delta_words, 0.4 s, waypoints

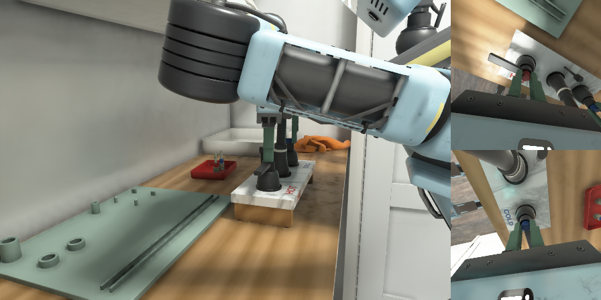R 166 151 829, 0 100 1, -92 0 39, 17. L 86 151 642, -2 100 1, 14 0 99, 17. Base. Camera 287, -1 21 98, 100 3 0

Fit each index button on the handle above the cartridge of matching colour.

R left 1 down 6 tipright 1 close 17 L down 4 tipright 1 close 17 B500500500
